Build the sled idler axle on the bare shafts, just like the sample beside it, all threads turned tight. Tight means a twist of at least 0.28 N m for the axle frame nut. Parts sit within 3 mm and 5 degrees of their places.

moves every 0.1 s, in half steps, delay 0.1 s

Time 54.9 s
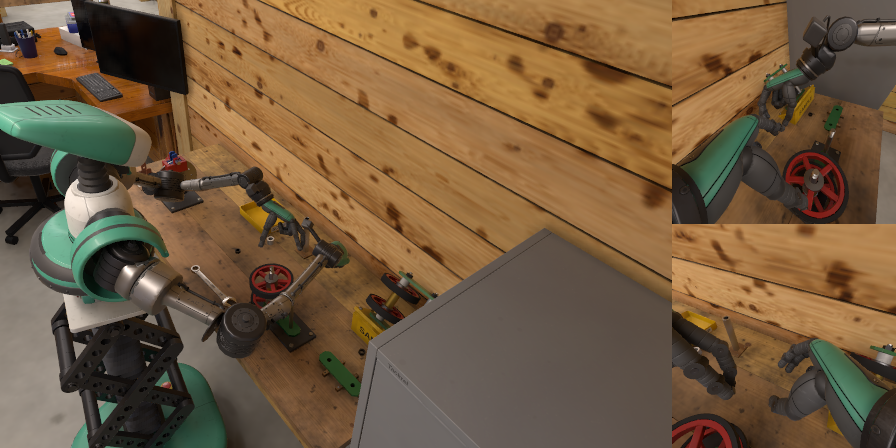C538 R509754531464586535570501571044t515517624i524576626m506576625r490540566l479539559e464712425 L476743533500586449400499500096t515512623i523395625m506394625r490459566l478461559e379735588

hold
hold
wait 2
B500498500
B500491500
B500480500
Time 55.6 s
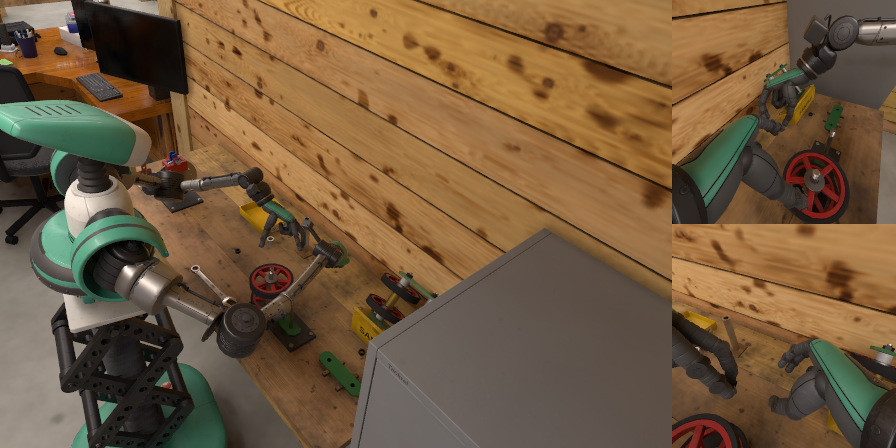C538 R509754531464587535570501571044t515517624i524576626m506576625r490540566l479539559e465712424 L477744533500586449400500500096t515512623i523395625m506394625r490459566l478461559e380735587

B499470500
B499462499
L503498490 B499455499
B500450499
B499447500
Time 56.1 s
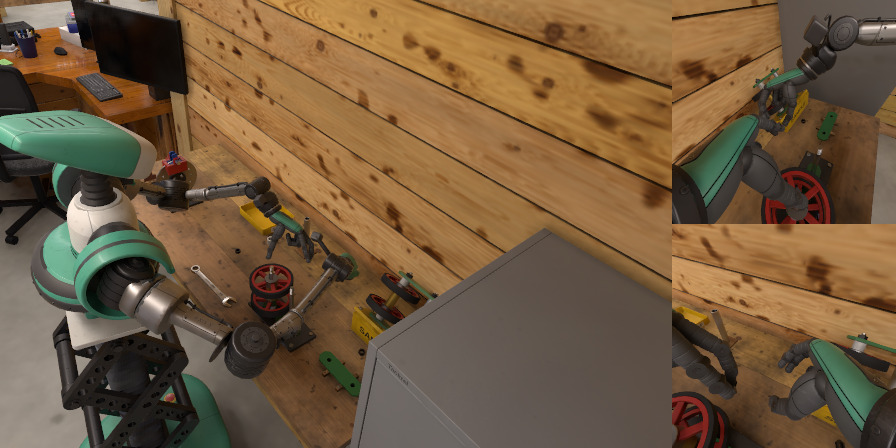C538 R520754511464587535570501571044t515517624i524576626m506576625r490540566l479539559e475712405 L487743513500586449400500500096t515512623i523395625m506394625r490459566l478461559e390735568

B499447499
B499448499
B499452499
B499457500
B499465500
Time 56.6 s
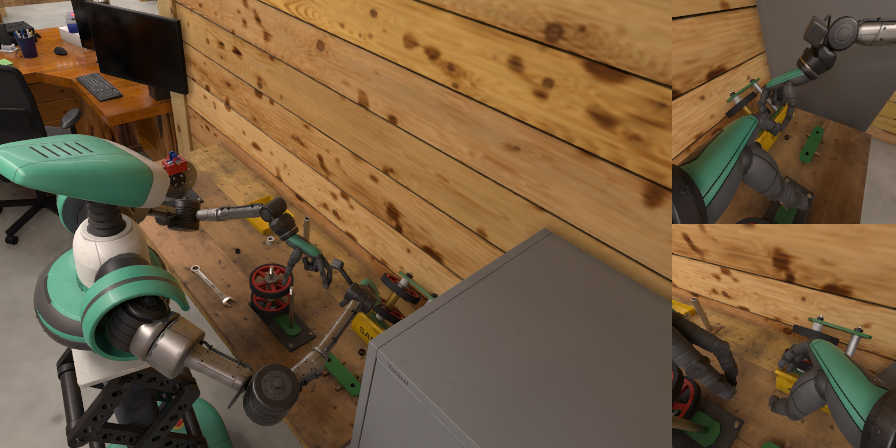C538 R533754487464586535571500571044t515517624i524576626m506576625r490540566l479539559e488712381 L501744489499586449400499500096t515512623i523395625m506394625r490459566l478461559e403735545

B500474500
B500484499
hold
hold
hold
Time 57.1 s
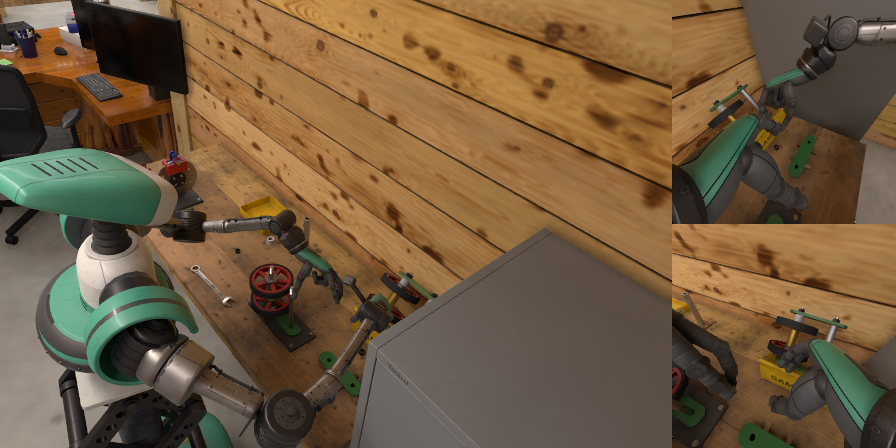C538 R537754480464586535571501571044t515517624i524576626m506576625r490540566l479539559e491712374 L504744483499586449400499500096t515512623i523395625m506394625r490459566l478461559e407734538

hold
hold
hold
hold
hold
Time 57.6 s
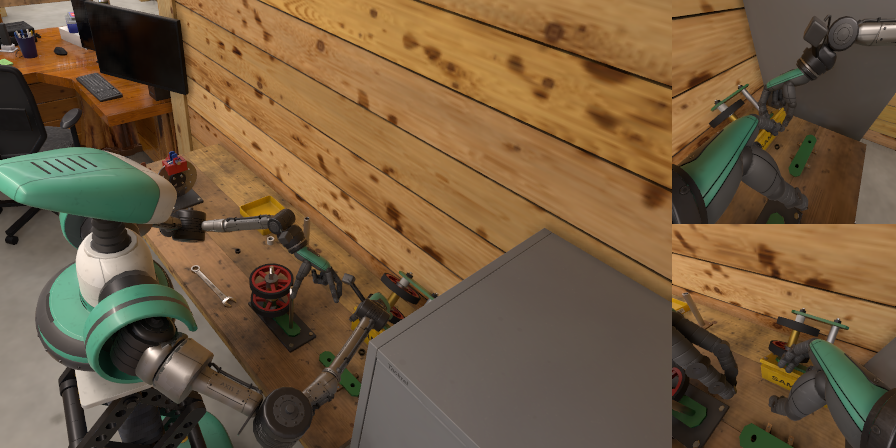C538 R536754480464586535571501571044t515517624i524576626m506576625r490540566l479539559e491712375 L504743483499586449400499500096t515512623i523395625m506394625r490459566l478461559e407735538

hold
hold
hold
hold
hold
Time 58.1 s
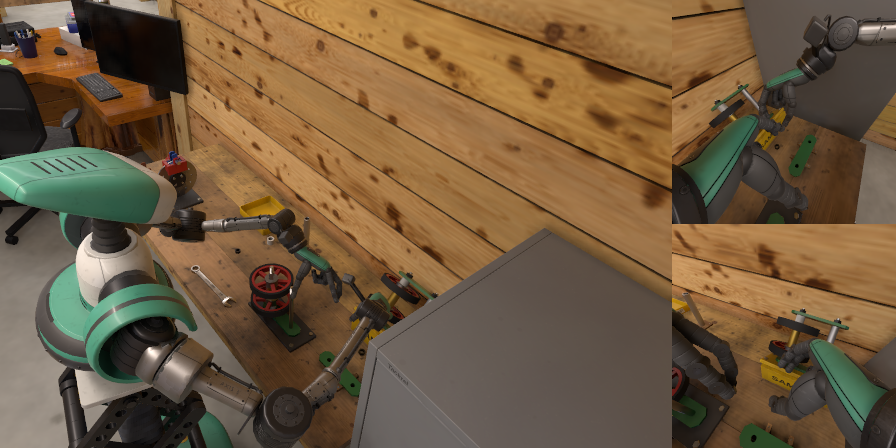C538 R536754480464586535571501571044t515517624i524576626m506576625r490540566l479539559e491712375 L504743483499586449400499500096t515512623i523395625m506394625r490459566l478461559e407735538

hold
hold
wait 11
L498502527t500496501i500502500m500501500
L494508557t500488502i500507501m500507500
L491512588t500483501i501511500m500512500
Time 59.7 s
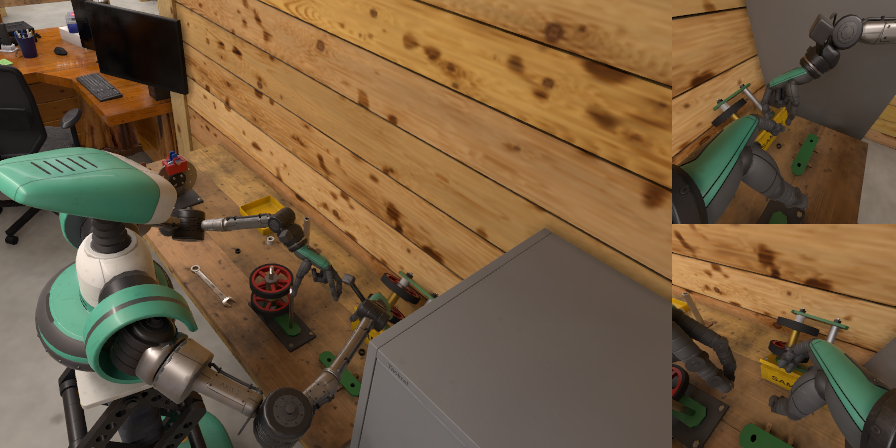C538 R536754480464586535571501571044t515517624i524576626m506576625r490540566l479539559e491712375 L503745491499586449400499500089t515505624i523403627m506398625r490459566l478461559e405734540

L489516608t500486501i501507499m500512500
L488516621t500489500m500512500
L487516623500498500500t500489500i500506499m500512500
L486518616500486500500t500493500i500511500m500512500
L482520608500470500500t500495500i500512500m500512500
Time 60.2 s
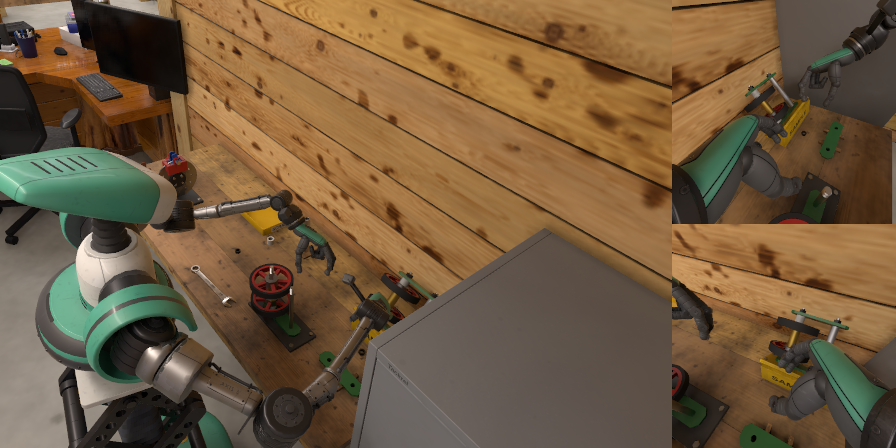C538 R536754480464586535571501571044t515517624i524576626m506576625r490540566l479539559e491712375 L500750522503586449400499493055t515487625i524416625m506418625r490459566l478461559e395732548

L476522602500442500500t500497500i500510500m500505500
L471524595502418501500i500505500m500504500
L465528589503408499500t500497500i500503500
L463530585501406498500i500502500m500503500
L462534582501406498500t500487498i499507499m500508498r500500498l501499498
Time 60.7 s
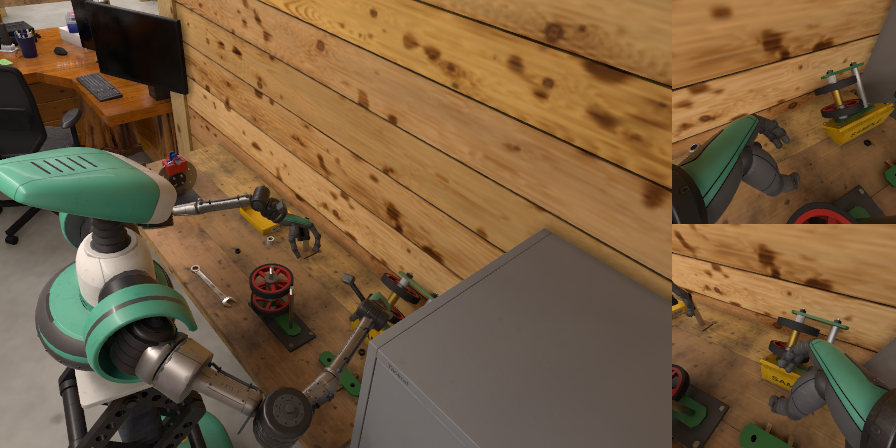C538 R536754480464586535571501571044t515517624i524576626m506576625r490540566l479539559e491712375 L492757549537586466433499426044t515483625i524424625m506424625r490459566l478461559e376735550

L460536581503404499500t500498500i500502500m500501500r500501500l501500500
L458538577503404499500t500502500i500498500m500498500
L455538575501404498500r500500501
L451542573501404498500i500498500
L450544571502404501500e542528462
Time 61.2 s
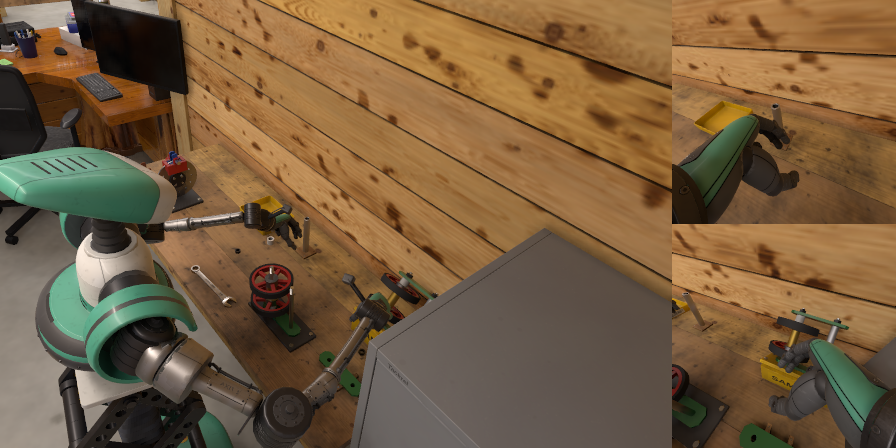C538 R536754480464586535571501571044t515517624i524576626m506576625r490540566l479539559e491712375 L482767569551586502504500400044t515483624i524424625m506424625r490460566l479461559e375745541

L451546569502404501500e556520466
L453546567500404500500e566514468
L451546569500402500500e575506468
L454544568503404499500e583492475
L457540563503412499500
